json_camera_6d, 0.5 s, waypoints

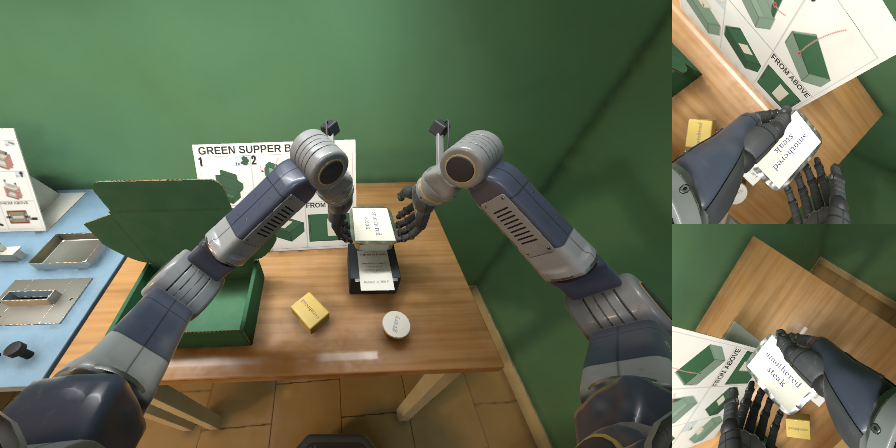R 99 -26 589, -81 23 54, 59 31 74, 18, tips 60 94 84, 32 131 109, 6 122 124, -18 114 120, -41 93 104. L 75 -26 590, 81 23 54, 59 -31 -75, 18, tips 60 -94 83, 32 -130 110, 6 -123 124, -18 -114 119, -41 -94 104. Base. Head 0 45. Camera 1459, 0 -70 -71
{"right": {"position": [0.099, -0.026, 0.589], "rotation": [-0.003, -0.923, 0.386, 0.591, 0.309, 0.745], "gripper": 0.018, "thumb": [0.060, 0.094, 0.084], "index": [0.032, 0.131, 0.109], "middle": [0.006, 0.122, 0.124], "ring": [-0.018, 0.114, 0.120], "little": [-0.041, 0.093, 0.104]}, "left": {"position": [0.075, -0.026, 0.590], "rotation": [0.004, -0.921, 0.390, 0.588, -0.313, -0.746], "gripper": 0.018, "thumb": [0.060, -0.094, 0.083], "index": [0.032, -0.130, 0.110], "middle": [0.006, -0.123, 0.124], "ring": [-0.018, -0.114, 0.119], "little": [-0.041, -0.094, 0.104]}, "base": [0.000, 0.000, 0.000], "head": [-0.001, 0.785]}

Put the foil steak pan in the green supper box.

{"right": {"position": [0.094, -0.026, 0.588], "rotation": [0.000, -0.923, 0.384, 0.577, 0.313, 0.754], "gripper": 0.016, "thumb": [0.060, 0.093, 0.084], "index": [0.033, 0.134, 0.106], "middle": [0.006, 0.116, 0.127], "ring": [-0.017, 0.108, 0.122], "little": [-0.041, 0.092, 0.105]}, "left": {"position": [0.079, -0.026, 0.588], "rotation": [-0.001, -0.922, 0.387, 0.574, -0.317, -0.755], "gripper": 0.015, "thumb": [0.060, -0.094, 0.083], "index": [0.032, -0.133, 0.106], "middle": [0.007, -0.118, 0.126], "ring": [-0.017, -0.108, 0.121], "little": [-0.040, -0.093, 0.105]}, "base": [-0.005, 0.004, 0.002], "head": [0.000, 0.785]}
